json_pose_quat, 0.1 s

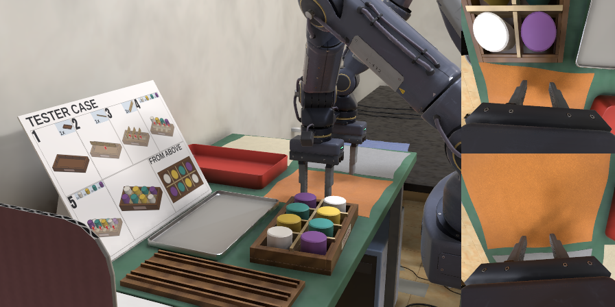R 435 -207 27, 0 0 -100, 100 4 0, 47. L 429 -17 28, -1 0 -100, 100 6 -1, 45. Base. Camera -7 1102 472, 48 -83 -28, -87 -50 -2
{"right": {"position": [0.435, -0.207, 0.027], "rotation": [0.003, -0.692, -0.722, 0.000], "gripper": 0.047}, "left": {"position": [0.429, -0.017, 0.028], "rotation": [0.003, -0.687, -0.727, 0.003], "gripper": 0.045}, "base": [0.000, 0.000, 0.000]}

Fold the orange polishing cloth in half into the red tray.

{"right": {"position": [0.436, -0.207, 0.024]}, "left": {"position": [0.428, -0.017, 0.024]}}
